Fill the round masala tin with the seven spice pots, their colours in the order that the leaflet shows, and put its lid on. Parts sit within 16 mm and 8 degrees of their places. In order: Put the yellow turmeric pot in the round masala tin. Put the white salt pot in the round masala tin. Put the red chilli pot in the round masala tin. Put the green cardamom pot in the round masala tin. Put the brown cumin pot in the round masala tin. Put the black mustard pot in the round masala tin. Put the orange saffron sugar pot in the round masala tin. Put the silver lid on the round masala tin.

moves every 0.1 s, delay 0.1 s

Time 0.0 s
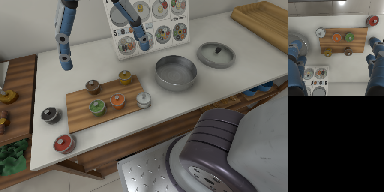C555 R478544305500600499407500463126t518426647i518574647m482574647r482426647e553470250

hold
R500501502499501500500t500504500i500496500m500496500r500504500
R500503505498503499500t500507500i500493500m500493500r500507500
R499506510497504499500t500510500i500490500m500490500r500510500
R499509515496504499500t500510500i500490500m500490500r500510500
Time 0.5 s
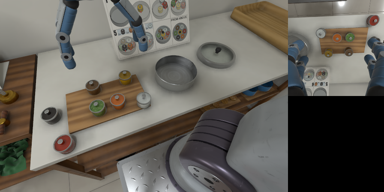C555 R478544306501600497406500465120t518432647i518568647m482568647r482432647e552469250

R500513520496505498500t500508500i500490500m500490500r500510500
R500516523496505498500t500506500i500490500m500490500r500510500
R499518525496506498500t500505500i500489500m500489500r500511500
R499519526495506499500t500506500i500489500m500489500r500511500
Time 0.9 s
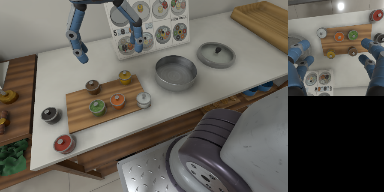C555 R477550314502600491404500471097t518442647i518555647m482555647r482445647e544468255

R500519526495506499500t500507500i500489500m500489500r500511500
R500520525495507499500t500508500i500489500m500489500r500511500
R499521524495507499500t500508500i500489500m500489500r500511500
R499523524495507499500t500508500i500489500m500489500r500511500
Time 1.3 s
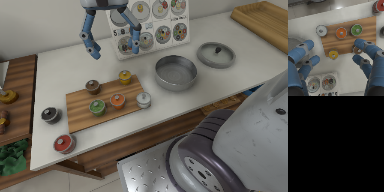C555 R477558324503599484402499480074t518451647i518542647m482542647r482458647e534467264

R500523523495507499500t500508500i500489500m500489500r500511500
R500524522495507499500t500508500i500488500m500488500r500512500
R500525520494507499500t500509500i500488500m500488500r500512500
R499526519494507499500t500510500i500494500m500494500r500506500
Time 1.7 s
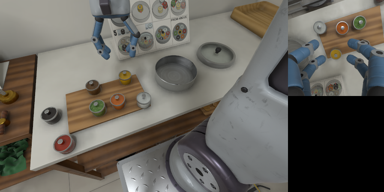C555 R477567333502597476401500490051t518461647i518529647m482529647r482471647e526468275

R499527517494507500500t500511500i500495500m500495500r500505500
R500527516495506500500t500511500
R500529514495506500500t500506500
R500530512495506500500t500502499i500498499m500498499r500502499
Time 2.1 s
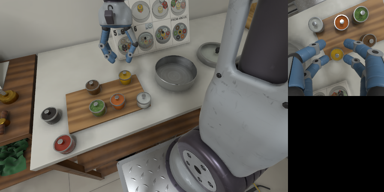C555 R476578340500595468400500499031t518475647i518522647m482522647r482478647e519471288

R500529509495506500500t500503500i500500499m500500499r500500499
R500527507496506500500
R500524505496506500500t500502500i500501500m500501500r500499500
R499520503496505501500
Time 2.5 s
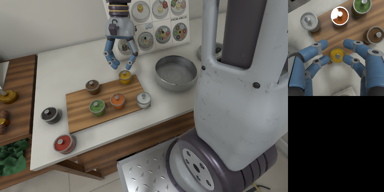C555 R476589343497592461400500507027t518478647i518522646m482522646r482478646e515475299

R499515502496505501500
R500510501496504500500
R500506501497503500500
hold
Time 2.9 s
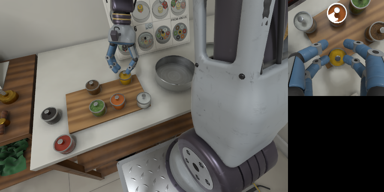C555 R476595344494590456401500514028t518478647i518522646m482522646r482478646e513478306

hold
R500501500
R499508502
R497515503t500507498i500490497m500490497r500510497
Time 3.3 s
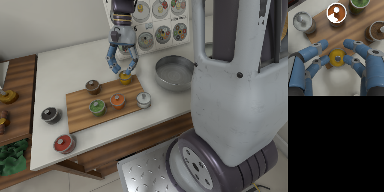C555 R476595344494589456401500514028t518478647i518522646m482522646r482478646e513478307

R497517503t500501500i500499500m500499500r500501500
R499514501t500503499i500496499m500496499r500504499
R500508500t500511496i500485495m500485495r500515495
R500504500t500499501i500501501m500501501r500498501
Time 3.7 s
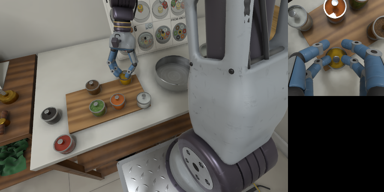C555 R475601345494589456401500514019t518482646i518517645m482517645r482483645e511481311

Ri500505502m500505502r500495502
Rm500508503r500492503
Rm500504501r500496501
Rm500482493r500516494
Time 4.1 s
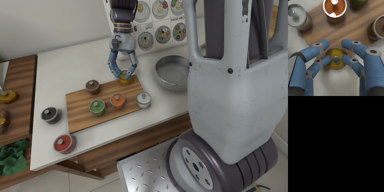C555 R475602345494589456401500514022t518481647i518518646m482519647r482480647e510481311

Rm500482493r500518493
Rm500483493r500517493
Rm500483492r500517492
hold
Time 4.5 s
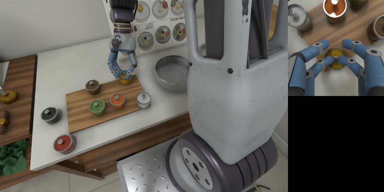C555 R475602345494589456401500514023t518480647i518519646m482512644r482487644e510481311

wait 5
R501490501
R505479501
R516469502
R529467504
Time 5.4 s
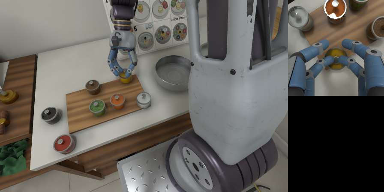C555 R476598345494589456401500514023t518480647i518519646m482512644r482487644e512480309

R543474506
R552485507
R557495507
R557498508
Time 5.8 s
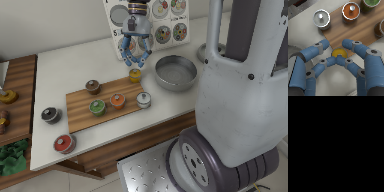C555 R491588347493590456401500515023t518480647i518519646m482505641r482494641e521475303

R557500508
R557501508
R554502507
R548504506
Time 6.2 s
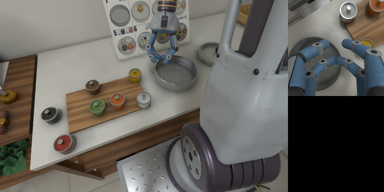C555 R514588350493590456401499515023t518480647i518519646m482505641r482494641e529475303

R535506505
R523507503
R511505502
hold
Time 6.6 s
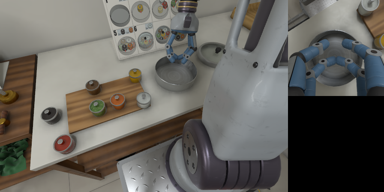C555 R529590352493589456401499515023t518480647i518519646m482505641r482494641e534475305

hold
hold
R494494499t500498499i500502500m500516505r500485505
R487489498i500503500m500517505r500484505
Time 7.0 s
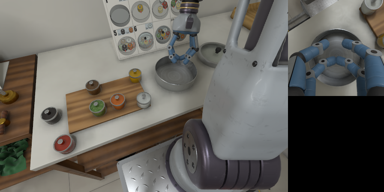C555 R530590353493590456401500515023t518480647i518519646m482505641r482494641e534476306

R473489497t500498500
R460494496
R450499495
R447503495
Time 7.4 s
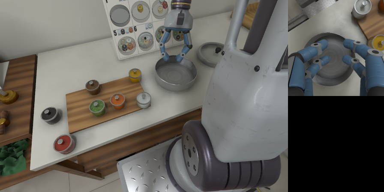C555 R521587351494590456401500514028t518478647i518522646m482521646r482479646e531474303

R446505495
R447506494
R452509494
R460513496
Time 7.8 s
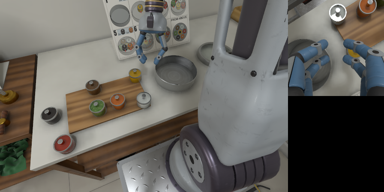C555 R499588349494590456401501514028t518478647i518522646m482522646r482478646e523475304

R473515498
R486515498
R496509499
hold
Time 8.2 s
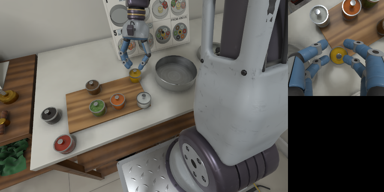C555 R487594348494590456401501514028t518478647i518522646m482522646r482478646e517478307

hold
R500501500
hold
R499505500t500503500i500497500m500498500r500502500
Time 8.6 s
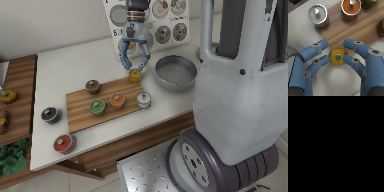C555 R487594348494589456401500514028t518478647i518522646m482522646r482478646e517478308

R497512500t500507498i500490498m500491498r500510498
R496518500t500501500i500499500m500500501r500501500
R497518500t500503499i500496499m500496499r500504499
R499513500t500498501i500503501m500502501r500497501
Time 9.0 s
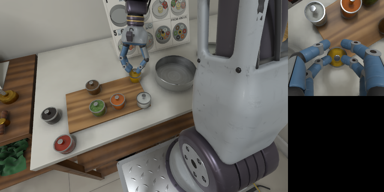C555 R486599348494589456401500514018t518482646i518517645m482517645r482483646e516479310

hold
Rm500502501
hold
hold
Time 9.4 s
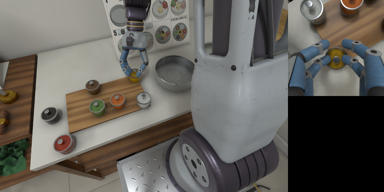C555 R486602348494589456401500514022t518481647i518519646m482519647r482481646e515480312

Rm500484495r500515495
Rm500482493r500518493
Rm500483492r500517492
Rm500483492r500517492
Rm500483492
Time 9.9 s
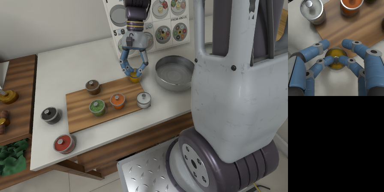C555 R486602348494589456401500514022t518481647i518519646m482512644r482488644e515480312

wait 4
R501490501
R504479501
R516469502
R530467503
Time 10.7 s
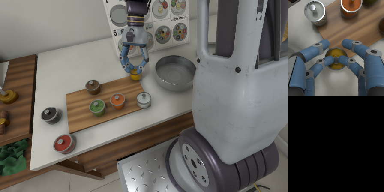C555 R487597348494590456401500514022t518481647i518519646m482512644r482488644e516479310

R545474505
R553485506
R558495506
R557498505
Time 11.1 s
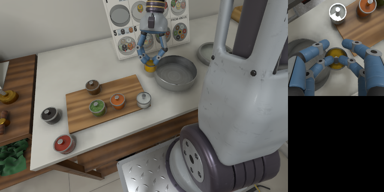C555 R505588350493590456401499515023t518480647i518519646m482512644r482488644e525475304

R554502505
R549503505
R537506504
R524507502
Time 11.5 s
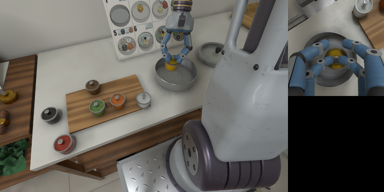C555 R526588352493589456401499515023t518480647i518519646m482512644r482488644e532475304

R511506501
hold
hold
hold
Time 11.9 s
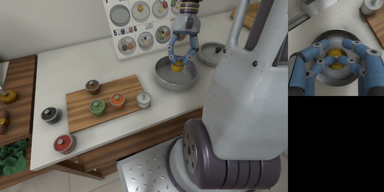C555 R530590352493589456401500515023t518480647i518519646m482512644r482488644e534475306

R499500503
R498500506
R499502505
R499505502
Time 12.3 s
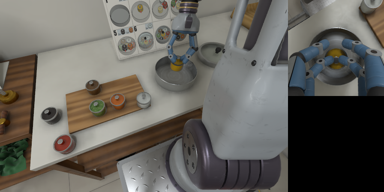C555 R530590354494590456401500514023t518480647i518519646m482512644r482488644e534476307

R500513500
R500521500
R500526500
R500526500
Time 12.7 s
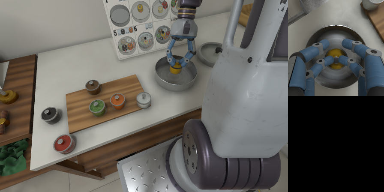C555 R530596354494589456401500515023t518480647i518519646m482512644r482488644e534477310

R500521500
R500514500
hold
R500502500
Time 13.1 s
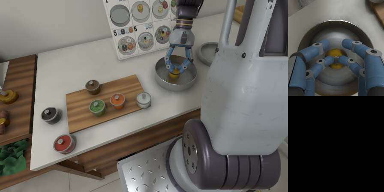C555 R530604354493589456401500515023t518480647i518519646m482512644r482488644e534480315

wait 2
Rm500491497r500509497
Rm500499500r500501500
Rt500499500m500501500r500499500
Ri500501500
Rt500498500i500502500m500501500r500499500
Rt500498500i500503500
Ri500502500m500501500r500499500
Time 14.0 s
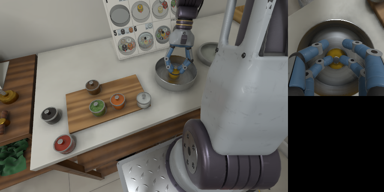C555 R530604354494590456401500515026t518479647i518521646m482514645r482486645e534480315

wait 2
Rm500504500r500497500
R500495500m500505501r500495501
R500489500m500505502r500495502
R497481497m500504501r500496502
R492475491
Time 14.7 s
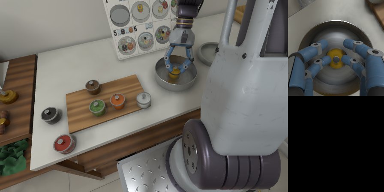C555 R530602354494590456401500515028t518478647i518522646m482519646r482481645e534480314

R483476481m500502500
R473483469r500499500
R466491460
R463496456
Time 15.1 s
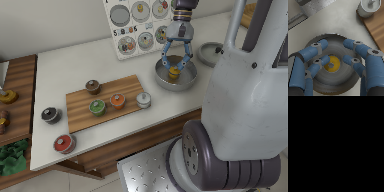C555 R524594347494590456401500514028t518478647i518522646m482521646r482479647e532475304

R462499456
R461500455
R462501457
R465503459
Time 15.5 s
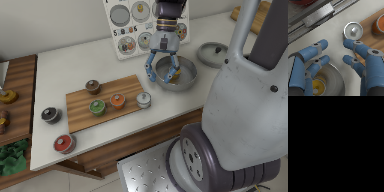C555 R508593329494590456401501514028t518478647i518522646m482522646r482479647e528471291

R471505467
R480507477
R489507489
R496504495
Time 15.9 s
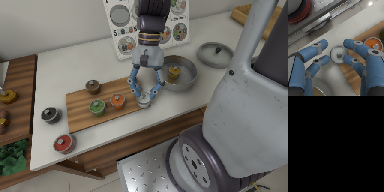C555 R497594316494590456401501514028t518478647i518522646m482522646r482478647e526469284

hold
R500500500
hold
hold
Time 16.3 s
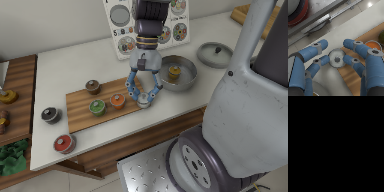C555 R496595315494590456401500514028t518478647i518522646m482522646r482478647e525469284

hold
R500507503t500503500i500498500m500498500r500502500
R499514505t500507498i500491497m500492498r500509497
R499517504t500501500i500499500m500500501r500501500
R499514501t500503499i500497499m500497499r500504499
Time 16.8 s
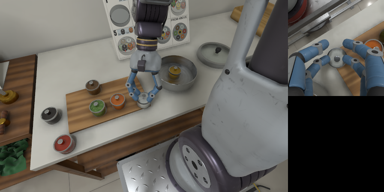C555 R495598316494589456401500514022t518481646i518519646m482519646r482481646e524470287

Rt500498501i500503501m500502501r500497501
R500503500r500498501
R500500500i500502501
hold
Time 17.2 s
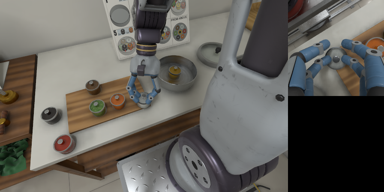C555 R495602316494589456401500514021t518481646i518519646m482519646r482482646e522471291

hold
Rm500485495r500516495
Rm500482493r500518493
Rm500483492r500517492
Rm500483492r500517492
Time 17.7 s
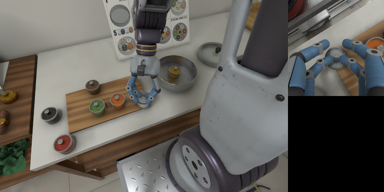C555 R495602316494589456401500514023t518481647i518520646m482513645r482488645e522471291

Rr500517492
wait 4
R501490501
R502480504
R508469512
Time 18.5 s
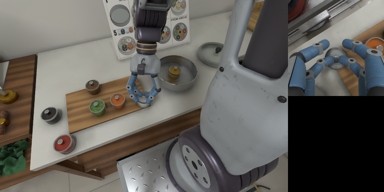C555 R495600316494589456401500515023t518481647i518520646m482512644r482488644e523471290

R515465522
R524471533
R529483541
R532494546
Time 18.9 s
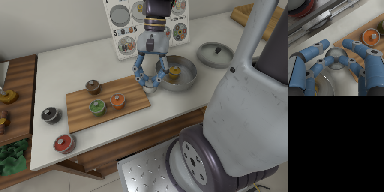C555 R502588326493590456401500515023t518481647i518520646m482512644r482488644e527469284

R533498547
R533500547
R533500547
R533501547
